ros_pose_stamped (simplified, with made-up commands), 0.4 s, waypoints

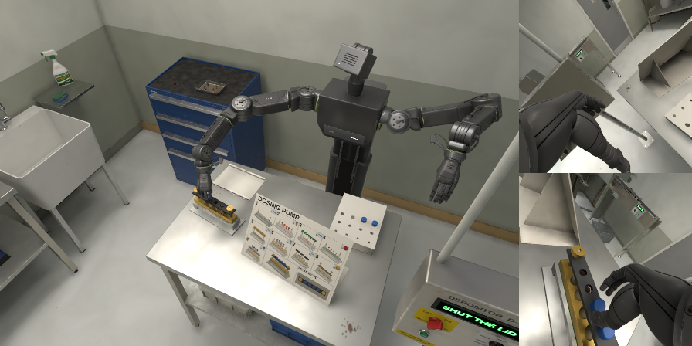R 615 -429 1045, -3 1 -100, 87 50 -2, 35, tips 13 16 104, 20 63 106, 5 63 105, -8 34 56, -18 33 50. L 392 412 1303, 0 0 -100, -100 0 0, 81, tips 13 10 103, 18 -89 104, 3 -90 105, -11 -90 102, -24 -88 86. Base. Camera 1322 306 2197, -58 -38 -72, -50 87 -5
right_pose: {position: {x: 0.6155, y: -0.4293, z: 1.0454}, orientation: {x: -0.500, y: -0.866, z: 0.002, w: 0.017}}
right_gripper: {position: 0.0346}
right_thumb: {thumb_x: 0.0131, thumb_y: 0.0156, thumb_z: 0.1044}
right_index: {index_x: 0.0197, index_y: 0.0627, index_z: 0.1056}
right_middle: {middle_x: 0.0049, middle_y: 0.0628, middle_z: 0.1049}
right_ring: {ring_x: -0.0083, ring_y: 0.0338, ring_z: 0.0556}
right_little: {little_x: -0.0181, little_y: 0.0330, little_z: 0.0500}
left_pose: {position: {x: 0.3918, y: 0.4121, z: 1.3028}, orientation: {x: 0.707, y: -0.707, z: -0.001, w: 0.001}}
left_gripper: {position: 0.0806}
left_thumb: {thumb_x: 0.0126, thumb_y: 0.0104, thumb_z: 0.1033}
left_index: {index_x: 0.0177, index_y: -0.0891, index_z: 0.1042}
left_middle: {middle_x: 0.0033, middle_y: -0.0896, middle_z: 0.1052}
left_ring: {ring_x: -0.0106, ring_y: -0.0901, ring_z: 0.1021}
left_little: {little_x: -0.0237, little_y: -0.0879, little_z: 0.0857}
base: {forward: 0.0000, left: 0.0000, turn_left: 0.000}

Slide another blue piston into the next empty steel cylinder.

right_pose: {position: {x: 0.5322, y: -0.2839, z: 1.0419}, orientation: {x: -0.473, y: -0.881, z: 0.000, w: 0.014}}
right_thumb: {thumb_x: 0.0132, thumb_y: 0.0157, thumb_z: 0.1044}
right_index: {index_x: 0.0198, index_y: 0.0621, index_z: 0.1056}
right_middle: {middle_x: 0.0049, middle_y: 0.0629, middle_z: 0.1048}
right_ring: {ring_x: -0.0084, ring_y: 0.0338, ring_z: 0.0551}
right_little: {little_x: -0.0179, little_y: 0.0330, little_z: 0.0500}
left_pose: {position: {x: 0.3914, y: 0.4123, z: 1.3028}, orientation: {x: 0.707, y: -0.707, z: 0.000, w: 0.001}}
base: {forward: 0.0002, left: 0.0000, turn_left: 0.000}
